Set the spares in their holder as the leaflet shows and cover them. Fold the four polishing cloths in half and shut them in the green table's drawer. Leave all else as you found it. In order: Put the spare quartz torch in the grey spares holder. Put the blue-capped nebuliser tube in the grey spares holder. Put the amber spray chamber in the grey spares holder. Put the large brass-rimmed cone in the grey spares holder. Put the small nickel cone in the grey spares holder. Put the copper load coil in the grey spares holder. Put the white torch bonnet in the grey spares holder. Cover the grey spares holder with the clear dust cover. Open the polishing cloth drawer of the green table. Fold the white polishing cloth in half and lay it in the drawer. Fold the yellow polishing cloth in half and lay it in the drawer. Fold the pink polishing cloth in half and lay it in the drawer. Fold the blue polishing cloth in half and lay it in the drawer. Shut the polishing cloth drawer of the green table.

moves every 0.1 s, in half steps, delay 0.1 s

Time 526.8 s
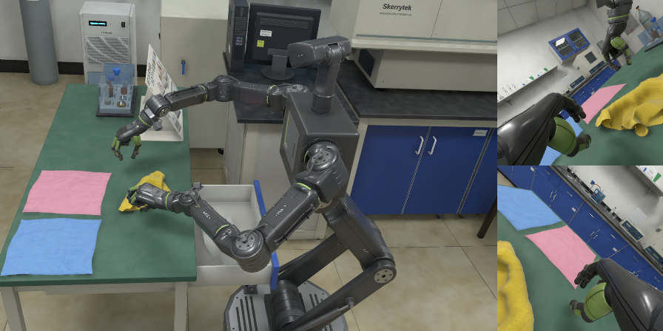C533 R411751640492600498405492469029t515525624i524569625m507569625r490540566l479539560e495706700 L433760578444579524573561469030t515475624i524431626m507431625r490460566l479461559e522726497

L497522521
L490524517
L487522511
L485518505
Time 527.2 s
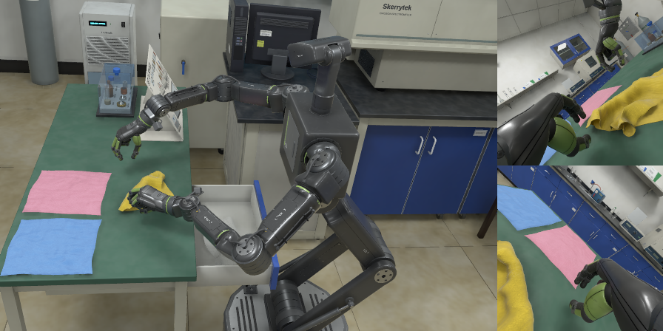C533 R411751640492600498405492469029t515525624i524569625m507569625r490540566l479539560e495706700 L431766583441577526570564469030t515475624i524431626m507431625r490460566l479461559e524734502

L487514502
L493508500
L497504501
hold
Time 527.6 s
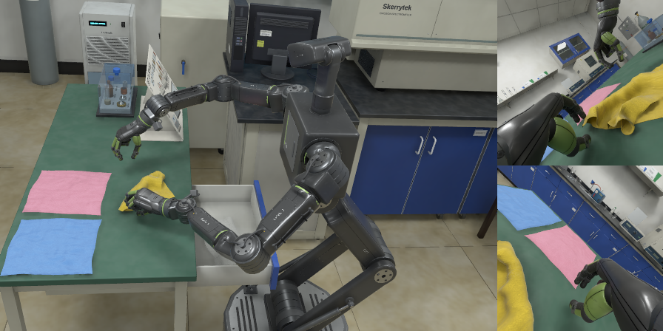C533 R411751640492600498405492469029t515525624i524569625m507569625r490540566l479539560e495706700 L429768584441577526570564469030t515475624i524431626m507431625r490460566l479461559e523737505

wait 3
L501496498
hold
hold
L498496499
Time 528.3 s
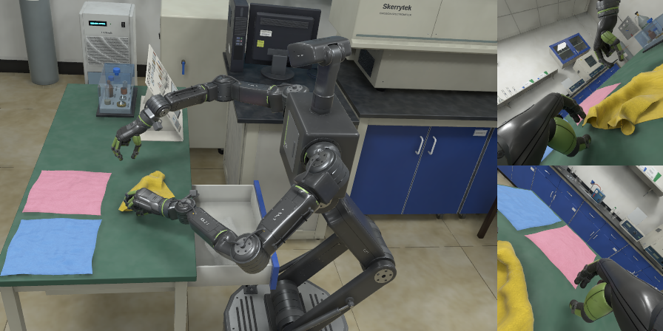C533 R411751640492600498405492469029t515525624i524569625m507569625r490540566l479539560e495706700 L428769584441577526570564469030t515475624i524431626m507431625r490460566l479461559e523737506

L495496501
L493498505
L491500504
L489498503
